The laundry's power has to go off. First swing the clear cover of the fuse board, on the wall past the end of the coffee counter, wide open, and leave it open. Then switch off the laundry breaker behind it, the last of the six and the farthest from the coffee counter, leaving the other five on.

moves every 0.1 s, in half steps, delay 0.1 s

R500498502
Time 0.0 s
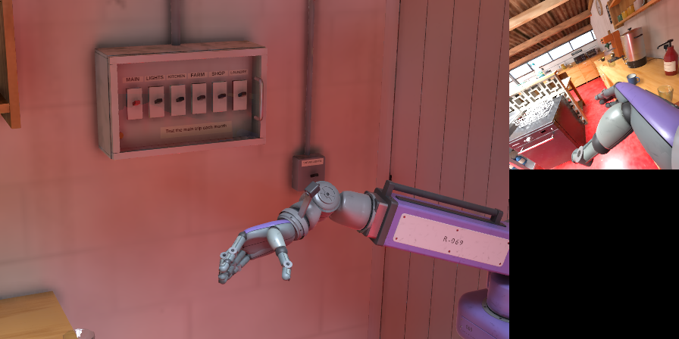C518 R503660597491545411400498508093t515490622i521603619m504605623r487605619l472601598e559649645

R499496508502500502500t500504500i500497501m500496500r500496500l500498501
R494492518506498505500t500507500i500494502m500493500r500493500l500495503
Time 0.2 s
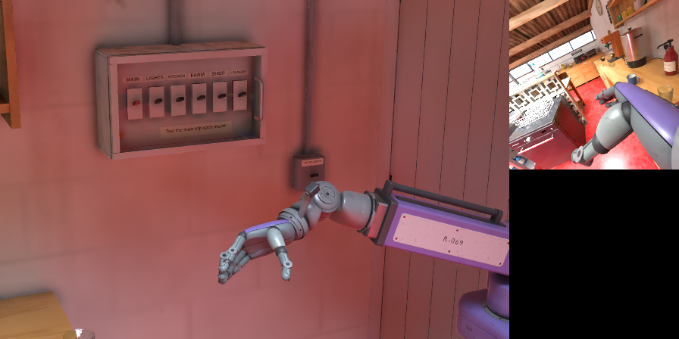C518 R503660597491546412400497508093t515491622i521603619m504604623r487604620l472601599e558649646

R489484531511498509500t500510500i500491503m500490500r500490500l500493504
R484474547515498511500t500510500i500490503m500489500r500490500l500493503
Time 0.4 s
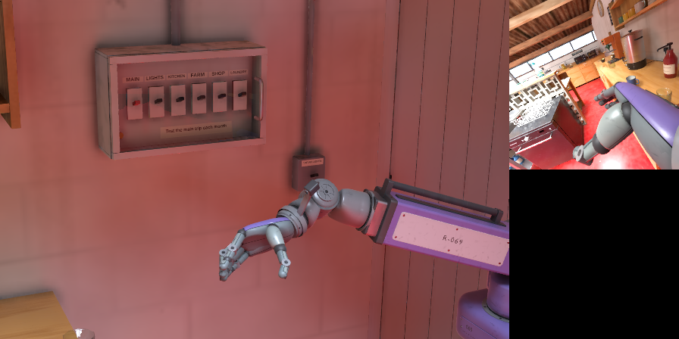C518 R502659600491549413400494507086t515497622i521598621m504598623r488598620l472597601e558647647

R484464567521498516500t500511500i500489502m500489500r500490500l501493503
R484456583526496520500t500511500i500489501m500489500r500489500l501493503
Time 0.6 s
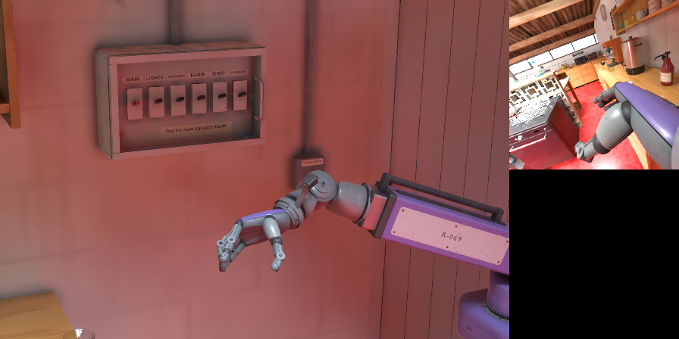C518 R500656606489554417401488506073t515503622i521591622m504591623r488592620l472592603e556643652

R487450595532496525500t500510500i500489501m500489500r500489500l500494502
R491446600532498525500t500507500i500490500m500489500r500489500l500493502
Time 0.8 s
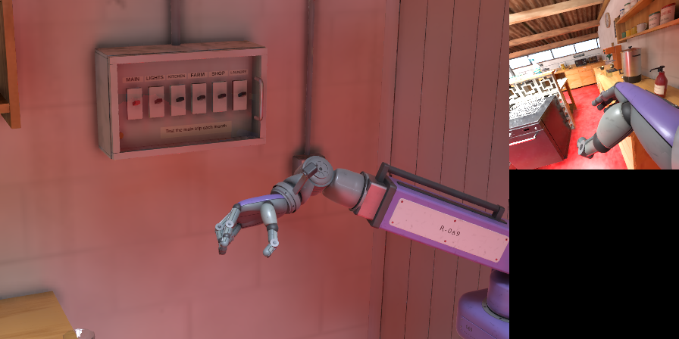C518 R498651616485562423402480503059t515510622i521584623m504584623r488585620l472588605e556638658

R495444602532500525500t500506500i500489500m500489500r500490500l500492502
R499446600534500523500t500505500i500491500m500495500r500495500
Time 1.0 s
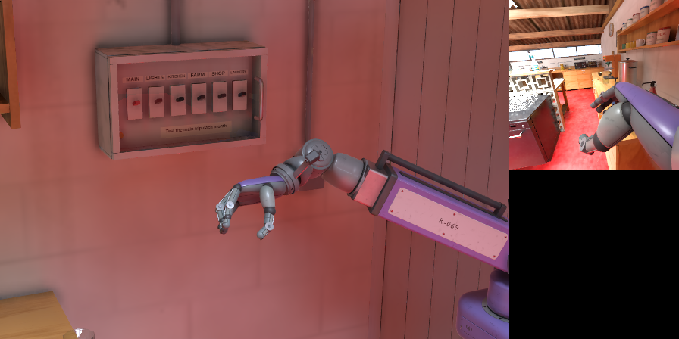C518 R497646627479569430404471500048t515514622i521577623m504577623r488578620l472584606e556633664

R505446603534500521500t500506500i500496500m500495500r500495500l500494502
R509446603534502521500t500507500i500498500m500496500r500496500l500493501
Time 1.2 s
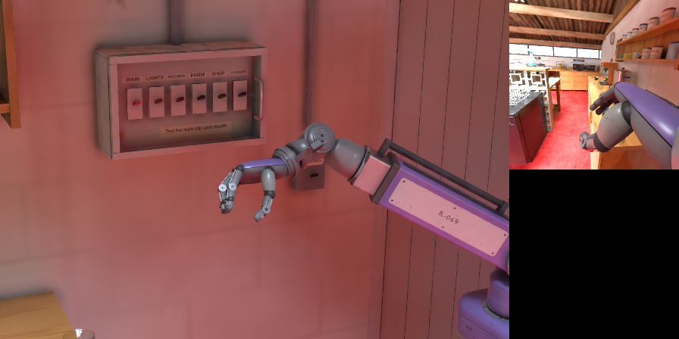C518 R497640637474575439407464496041t515517622i521573623m504575623r488576620l472580607e558627671

R511446603534504519500t500500499i500497500m500498500l500494501
R513448602536504519500t501511497i500490499m500495499
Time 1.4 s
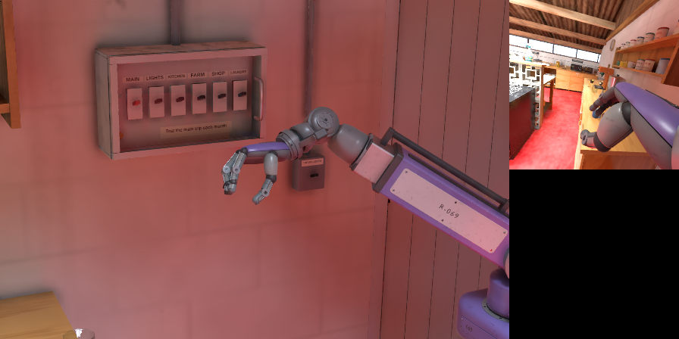C518 R498636646469579447409459493037t515520622i521572623m504572623r488573620l472576607e559624674

R515450602535504517500t500498500i500499500m500499500
R517450604535504515500t500501501i500503500
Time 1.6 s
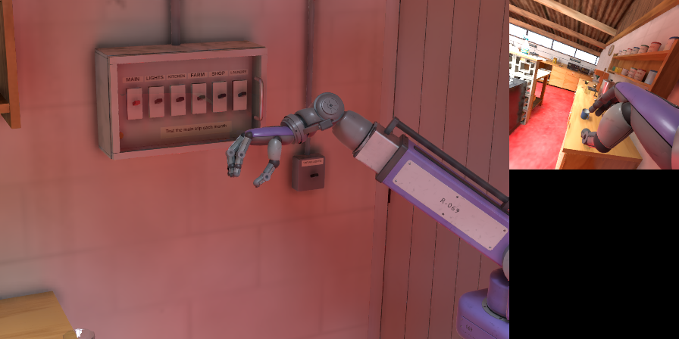C518 R500630659461583460412453487029t516524621i521566623m504570623r488572620l472574608e562617682

R517452604537506511500t499499501m500502500
R519454602537508509500m500501500
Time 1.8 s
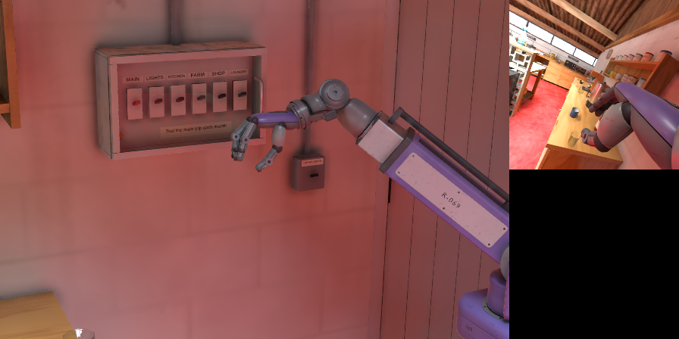C518 R501626668458585468414451484034t515522622i521570623m504571623r488572620l472574608e564614685

R519456602537508509500
R519460602537506507500t500501500
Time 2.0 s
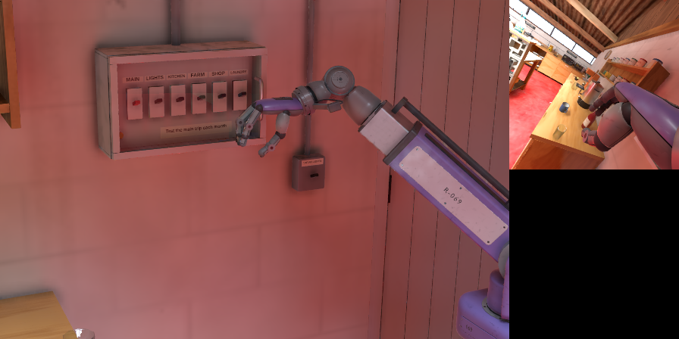C518 R503621682453587484415451479034t515523622i521572623m504572623r488572620l472574608e567607693

R521460604538506505500
R521462604538508503500
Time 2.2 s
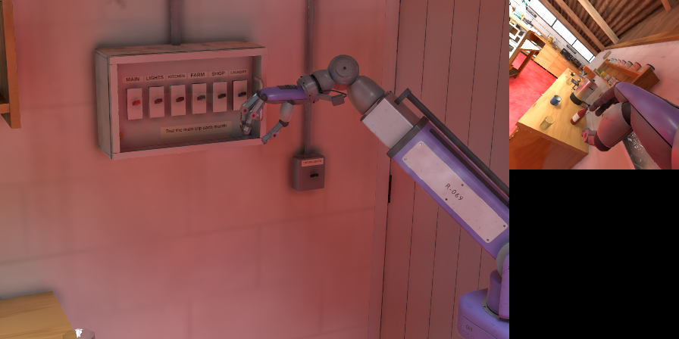C518 R505617693451587497416452474033t515523622i521572623m504572623r488572620l472574608e569602698

R520466606538508500500
R520470606538508498500
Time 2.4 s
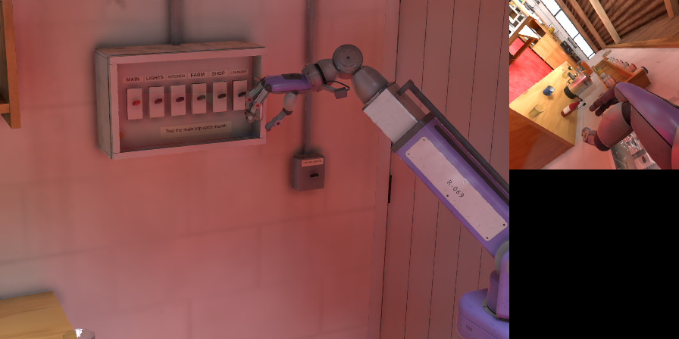C518 R507613704451587510416456470033t515524622i521572623m504572623r488572620l472574608e571598703

R518474608539508496500
R518478608537508493500
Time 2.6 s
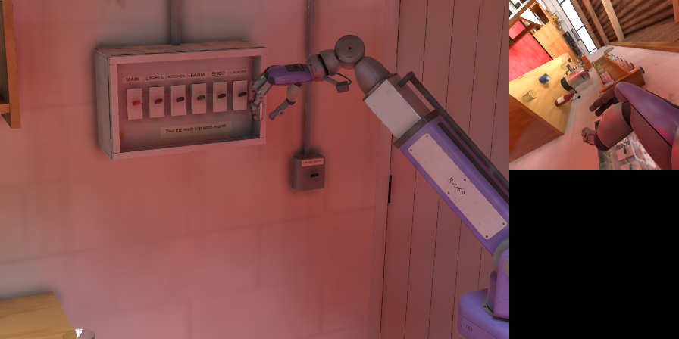C518 R509610716453585522414461467033t515524622i521572623m504572623r488572620l472574608e572594708

R516482610537506489500
R516488610537504487500
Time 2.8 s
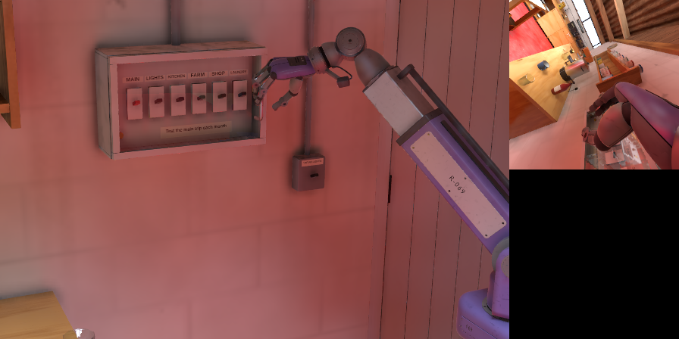C518 R511608728456583534412468464033t515524622i521572623m504572623r488572620l472574608e572591714

R514496610537504485500
R512502608538504483500
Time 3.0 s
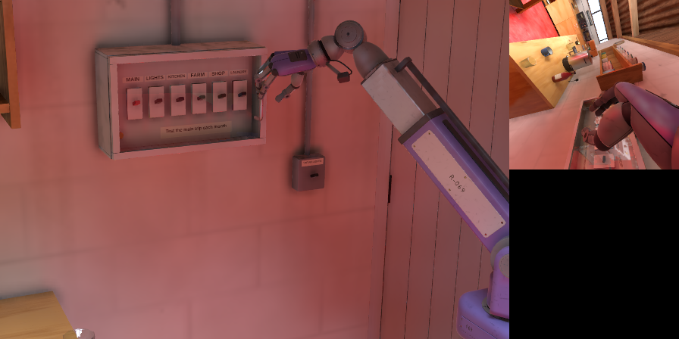C518 R513607739460580545411478461033t515524622i521572623m504572623r488572620l472574608e572588720

R509508597534502481500
R505512581528500482500
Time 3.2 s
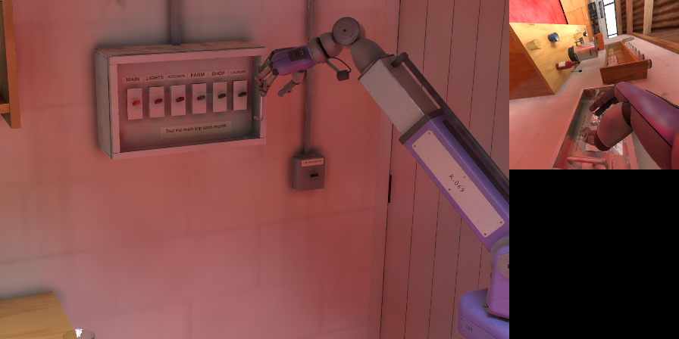C518 R515608750466576555409488459033t515524622i521572623m504572623r488572620l472574608e571587725

R503512558519500486500
R502510538513500491500
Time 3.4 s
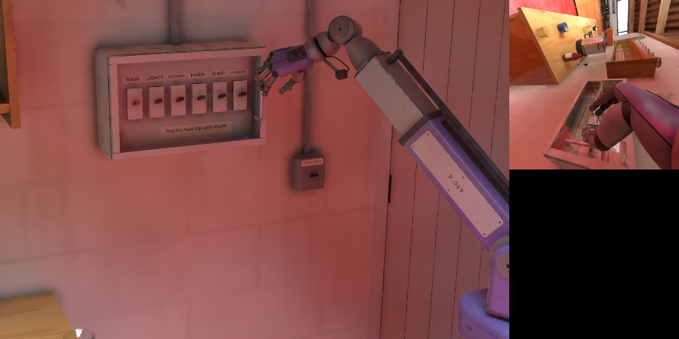C518 R515609757469574560409496459033t515524622i521572623m504572623r488572620l472574608e569587729

R502508522509500495500
hold
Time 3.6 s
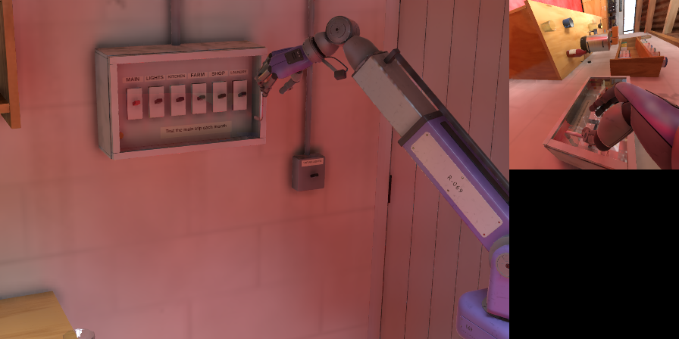C518 R515610760471572563409499458033t515524622i521572623m504572623r488572620l472574608e569588731

hold
hold
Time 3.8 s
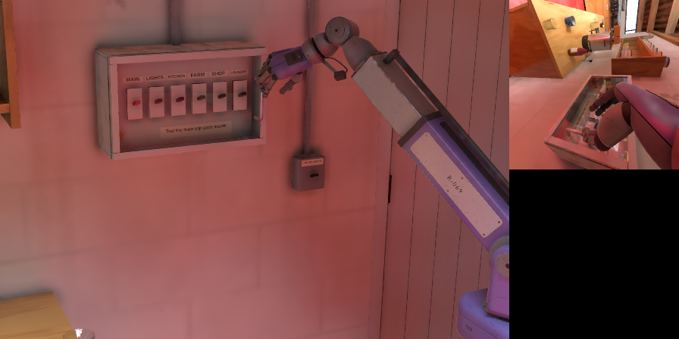C518 R515610760471572563409500458033t515524622i521572623m504572623r488572620l472574608e569588731

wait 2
R500498498
R500496496
hold
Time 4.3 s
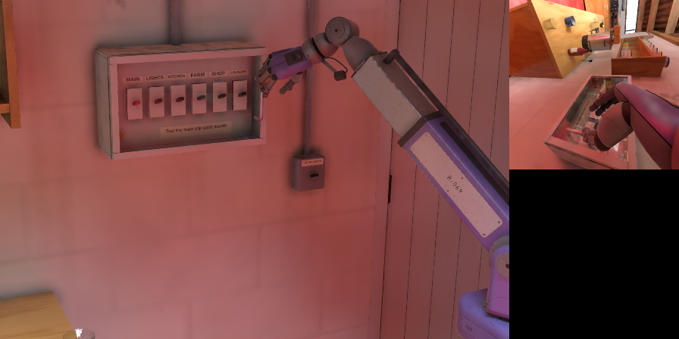C518 R515610760471572563409500458033t515524622i521572623m504572623r488572620l472574608e568588730

R500498498
hold
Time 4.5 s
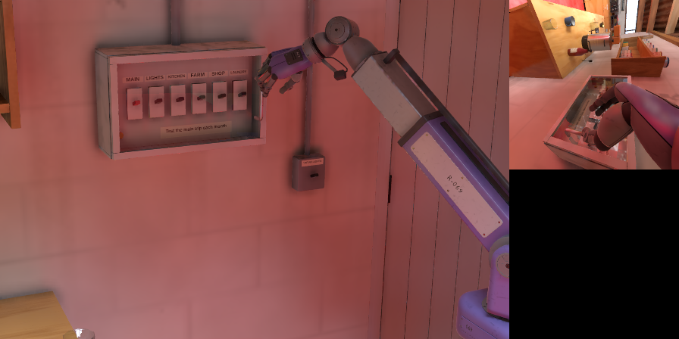C518 R515610760471572563409500458033t515524622i521572623m504572623r488572620l472574608e568587730

hold
R498506504
R495512512
R492522521
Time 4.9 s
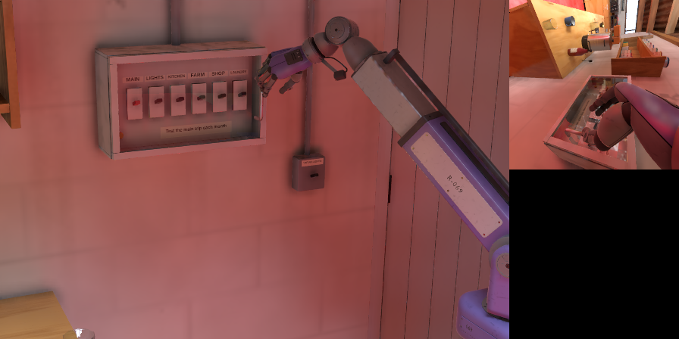C518 R515610760471572563409500458033t515524622i521572623m504572623r488572620l472574608e568588731

R489530529
R487534535
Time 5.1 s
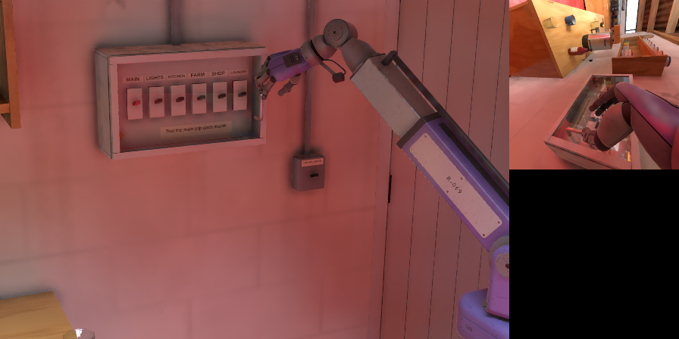C518 R514613763471572563409500459033t515524622i521572623m504572623r488572620l472574608e567591734

R487534537t500502500i500498500m500498500r500497500l500497500
R485530537t500505500i500495500m500495500r500494500l500494500
